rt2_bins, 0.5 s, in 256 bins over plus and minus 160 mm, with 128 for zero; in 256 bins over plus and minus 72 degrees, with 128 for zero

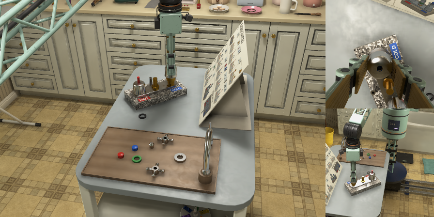R 1085 -190 122, 0 0 -100, -97 -26 0, 49. Base. Camera -140 -466 765, 80 21 -56, 23 -97 -3

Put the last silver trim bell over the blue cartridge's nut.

0 128 128 118 128 128 128 198 128 128 128
